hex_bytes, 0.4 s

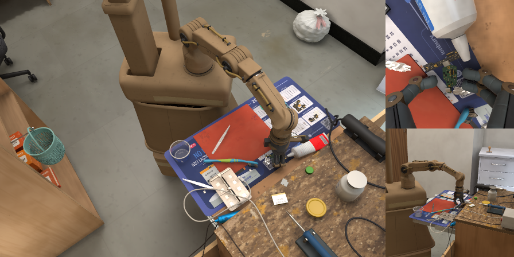R 172 977 463, 0 100 0, 8 0 -100, 30, tips 0 -23 108, 10 22 109, -10 22 109. Camera 981, -9 85 51, 99 10 0

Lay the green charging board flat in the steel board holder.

7FB7FC8378187E47FAC2B8008217F28007CC7FB8007CD7FA
